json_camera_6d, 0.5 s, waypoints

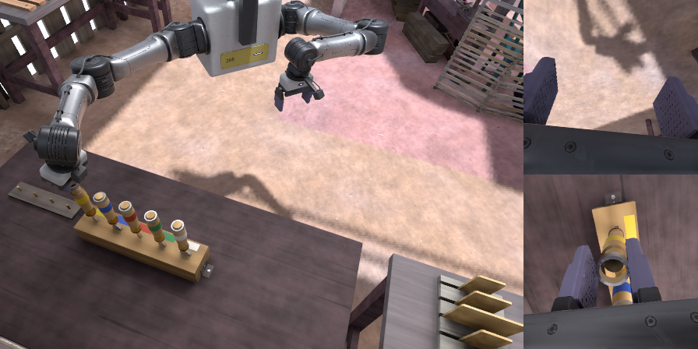R -497 16 845, -38 47 80, 34 -74 59, 30. L 102 -243 1093, -6 61 79, -89 33 -32, 94. Base. Camera 983, 6 -61 -79
{"right": {"position": [-0.497, 0.016, 0.845], "rotation": [-0.863, -0.490, -0.122, 0.336, -0.737, 0.587], "gripper": 0.030}, "left": {"position": [0.102, -0.243, 1.093], "rotation": [0.453, 0.720, -0.525, -0.889, 0.325, -0.322], "gripper": 0.094}, "base": [0.000, 0.000, 0.000]}

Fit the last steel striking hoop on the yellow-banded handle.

{"right": {"position": [-0.497, 0.025, 0.858], "rotation": [-0.863, -0.490, -0.122, 0.336, -0.737, 0.587], "gripper": 0.040}, "left": {"position": [0.102, -0.243, 1.093], "rotation": [0.453, 0.721, -0.525, -0.889, 0.325, -0.322], "gripper": 0.094}, "base": [0.000, 0.000, 0.000]}
